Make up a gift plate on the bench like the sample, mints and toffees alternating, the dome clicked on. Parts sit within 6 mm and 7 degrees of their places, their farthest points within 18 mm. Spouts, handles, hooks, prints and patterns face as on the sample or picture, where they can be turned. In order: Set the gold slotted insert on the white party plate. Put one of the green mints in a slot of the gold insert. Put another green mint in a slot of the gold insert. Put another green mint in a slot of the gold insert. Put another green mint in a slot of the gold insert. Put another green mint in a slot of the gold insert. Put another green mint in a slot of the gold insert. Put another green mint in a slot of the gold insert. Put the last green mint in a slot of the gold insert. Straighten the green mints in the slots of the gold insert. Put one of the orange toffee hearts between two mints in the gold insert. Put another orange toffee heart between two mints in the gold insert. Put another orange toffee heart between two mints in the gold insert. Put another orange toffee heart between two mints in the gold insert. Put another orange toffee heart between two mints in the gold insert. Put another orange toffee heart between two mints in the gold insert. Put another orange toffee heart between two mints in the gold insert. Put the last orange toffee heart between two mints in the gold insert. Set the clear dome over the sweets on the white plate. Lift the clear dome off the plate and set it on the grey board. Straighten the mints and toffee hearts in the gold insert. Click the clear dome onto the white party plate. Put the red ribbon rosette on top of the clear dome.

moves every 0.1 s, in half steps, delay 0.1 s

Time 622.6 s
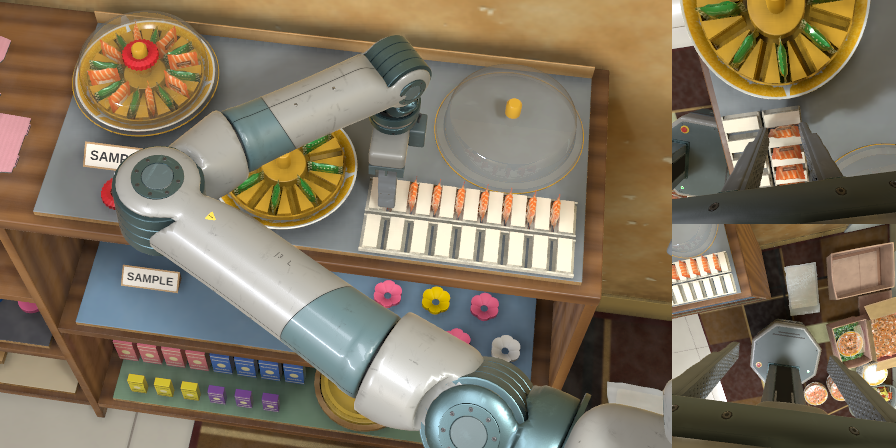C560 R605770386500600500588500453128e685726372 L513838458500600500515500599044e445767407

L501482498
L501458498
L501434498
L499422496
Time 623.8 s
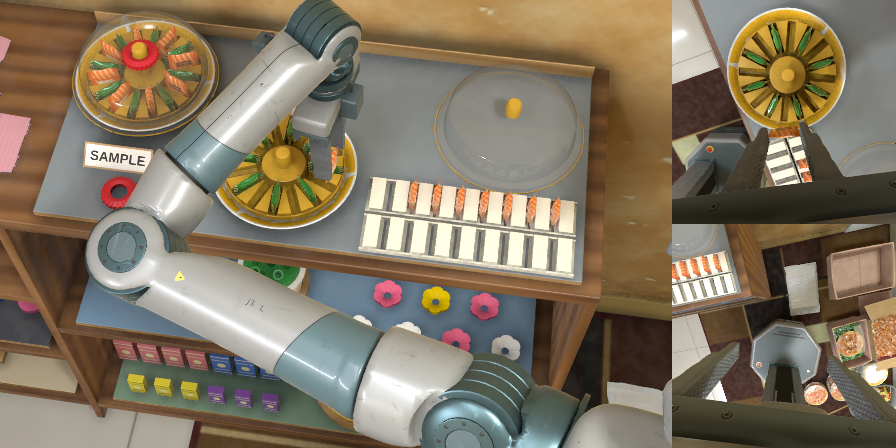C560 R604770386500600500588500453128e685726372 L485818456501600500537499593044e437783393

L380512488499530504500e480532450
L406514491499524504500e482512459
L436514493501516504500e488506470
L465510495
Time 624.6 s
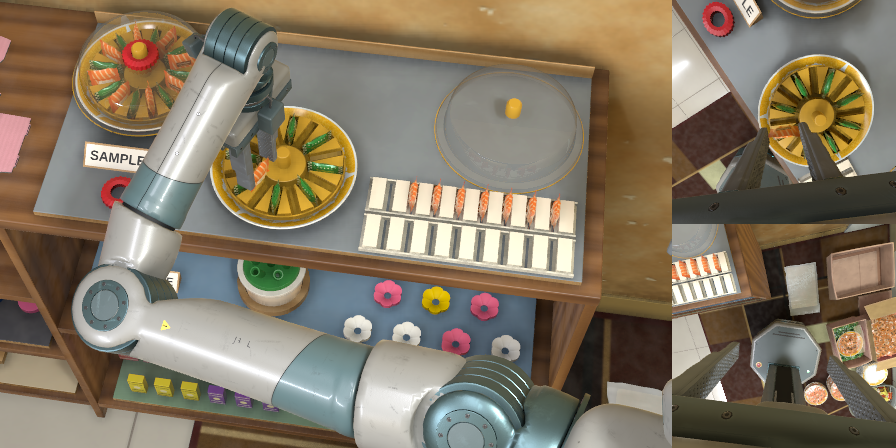C560 R605770386500600500588500453128e685726372 L467821454500600500552500586044e434789384

L499550498498502501500
L499560498
L499550498
L499534498
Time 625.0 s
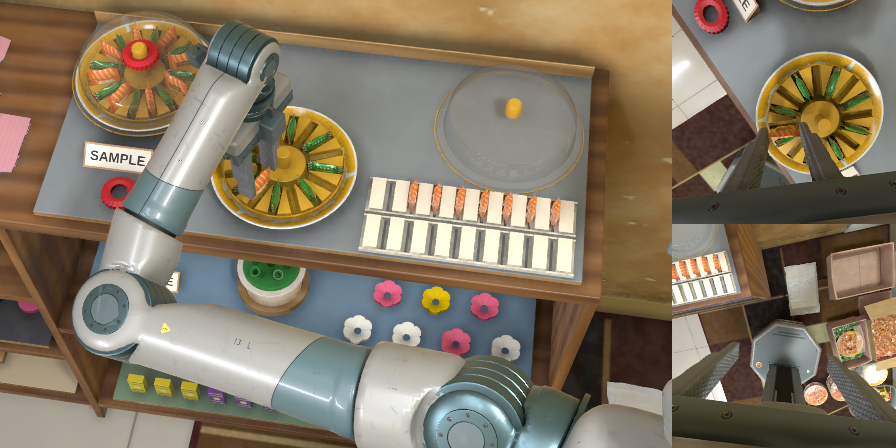C560 R604770386500600500588500453128e685726372 L467828454500600499553501585044e434791382

L501522498502500499500
L501512498
L501506498
hold
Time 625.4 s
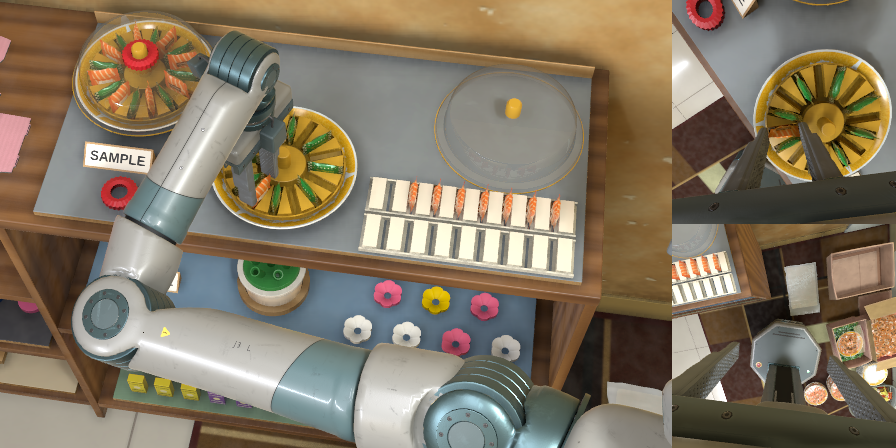C560 R605770386500600500588500453128e685726372 L467831454500600500553500585044e434792381

L501500498500500500509
L501500498
hold
hold
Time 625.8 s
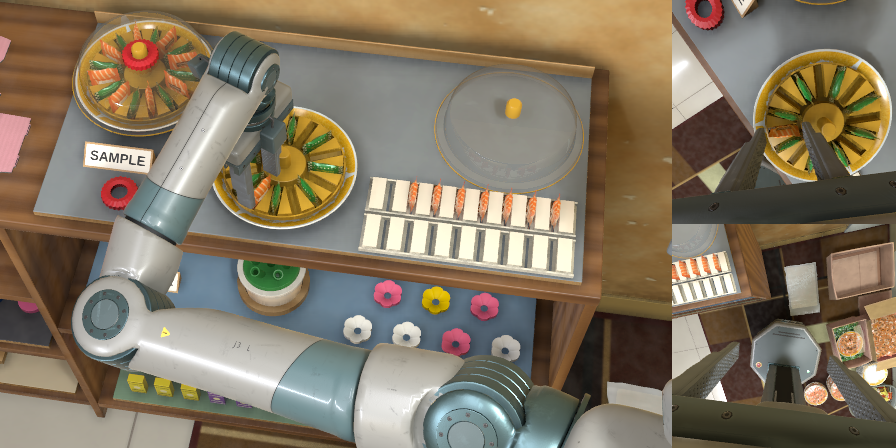C560 R605770386500600500588500453128e685726372 L467831454500600500553500585053e434792381

hold
L499500498
hold
hold
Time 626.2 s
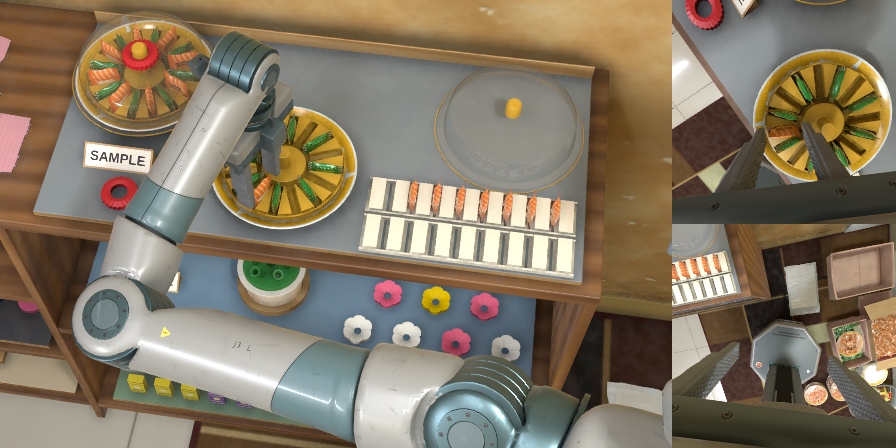C560 R605770386500600500588500453128e685726372 L467831454500600500553500585053e434792381

L501474498
L503452497
L516452498500496500500
L535472499500492500500
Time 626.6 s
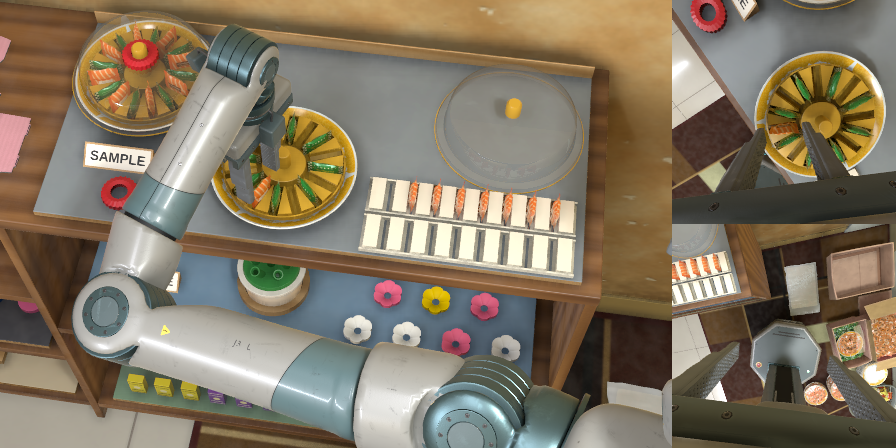C560 R605770386500600500588500453128e685726372 L467826454500600500552500585053e434791383

L570490499500484500500
L604498502500478500500
L631500501500474500500
L644500501500470500500
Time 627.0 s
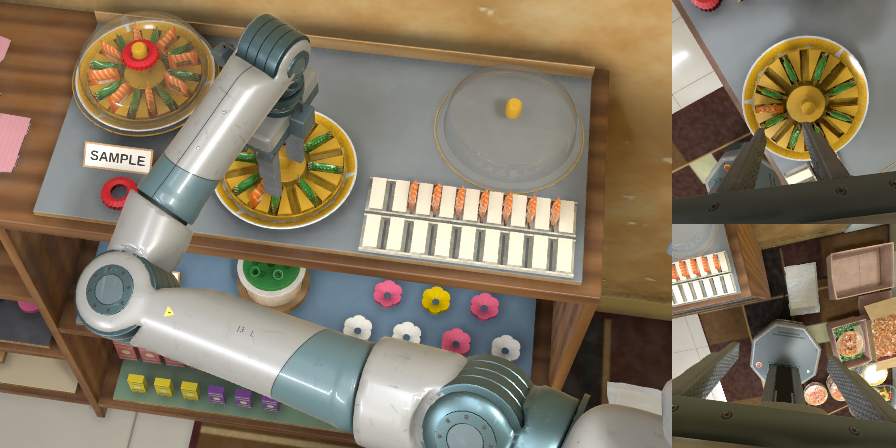C560 R604770386500600500588500453128e685726372 L481825455499600500543500590053e436785389

L648502500502470499500
L648504500501468498500
L646512501501470498500
L639520501499470498500e561410585
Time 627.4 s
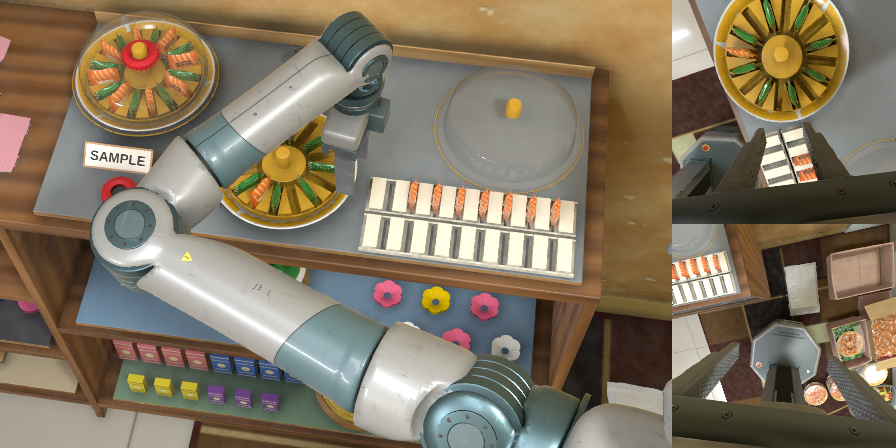C560 R605770386500600500588500453128e685726372 L503825456499600500528500596053e440774398

L612528500499476498500e554428568
L583534500499484496500e543448548
L546538500501490496500e523472525
L520542498e511488511
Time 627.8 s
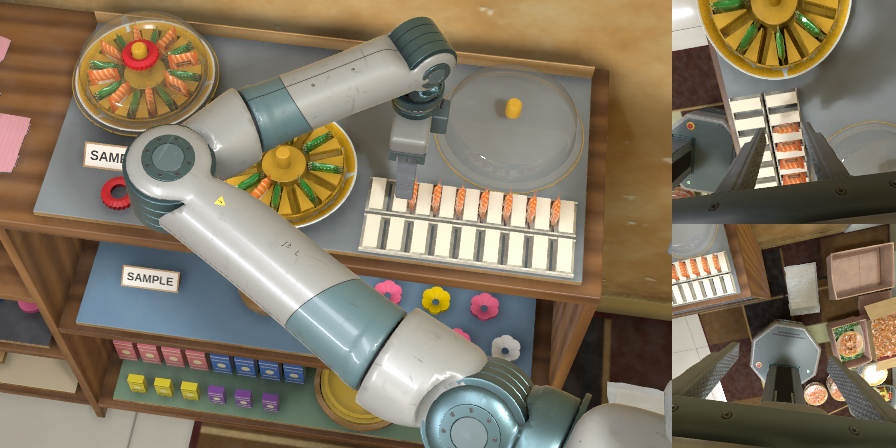C560 R605770386500600500588500453128e685726372 L521830457499600500515501599053e450760411

L505544496e503498503
L501540498e503500503
L501532498
L501522498
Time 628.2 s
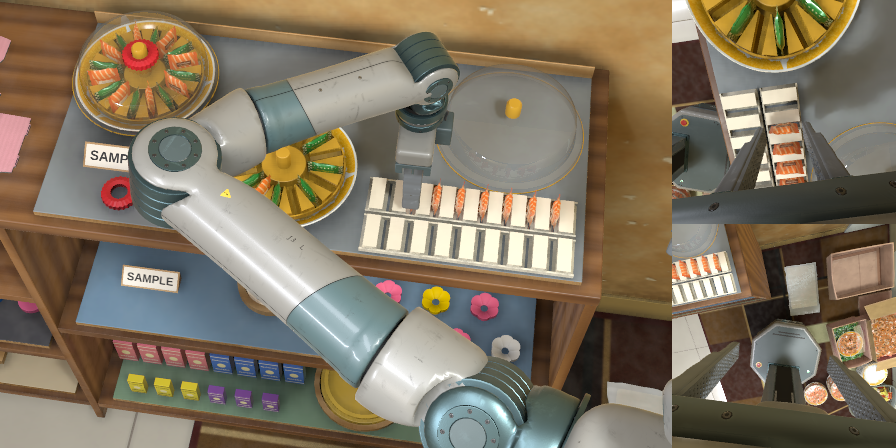C560 R604770386500600500588500453128e685726372 L521837457500600500514500599053e450760412

L501514498
hold
hold
hold
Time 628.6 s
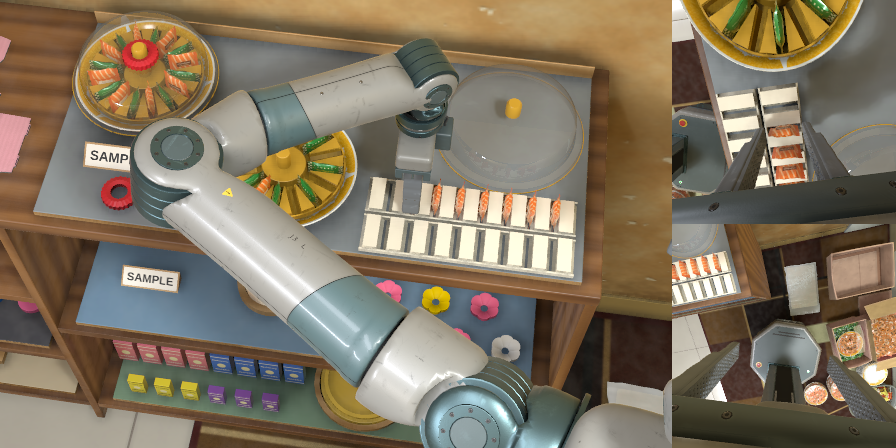C560 R605770386500600500588500453128e685726372 L522838457500600500514500599053e450760412

L501500498500500500497
hold
L501500498501500502497
hold
L499500498500500500497
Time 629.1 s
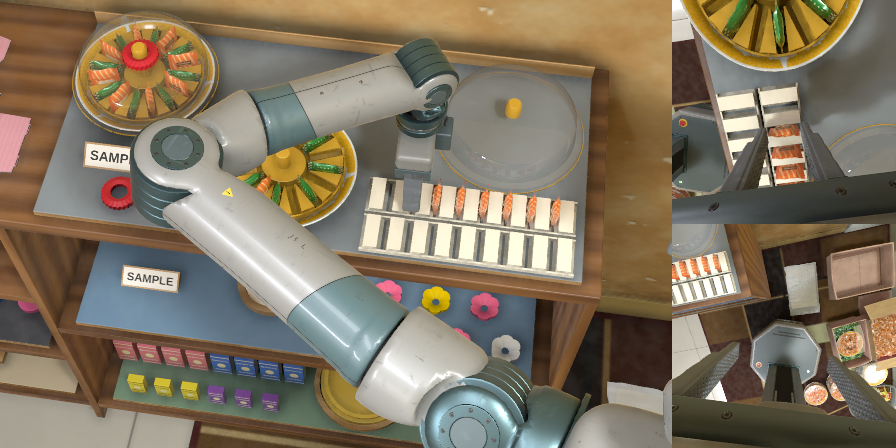C560 R605770386500600500588500453128e685726372 L522838457500600500514500599047e450760412

hold
L499500498500500500497
hold
L501496498
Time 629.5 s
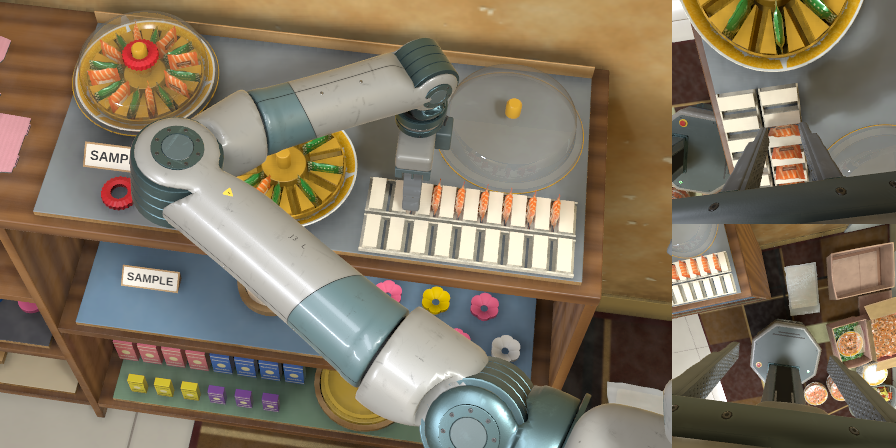C560 R604770386500600500588500453128e685726372 L521838457500600500514500599044e450760412

L501478498
L501454498
L501432498
L499422496
